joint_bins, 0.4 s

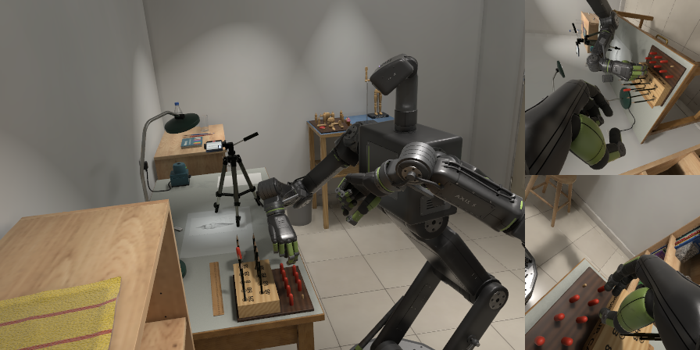R joints 39 26 -40 109 70 -88 -33, 400 -50 136, 1 -2 -100, 1 100 -2, 25, tips 15 27 124, 24 67 125, 7 67 125, -10 40 66, -22 39 60. L joints 40 85 -7 122 127 -71 -81, 373 263 401, 65 -18 -74, 28 96 2, 10, tips 18 -29 106, 18 -64 108, 7 -44 74, -10 -40 66, -21 -39 60. Torso joints 412. Base. Camera 788 1033 837, -27 -90 -34, -94 32 -8

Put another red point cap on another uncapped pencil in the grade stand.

121 123 109 103 141 128 65 66 128 128 128 128 128 128 128 128 128 128 128 128 128 128 128 128 128 128 128 128 128 128 26 128 128 128 128 128 128 128 128 128 128 128 128 128 128 128 128 128 128 128
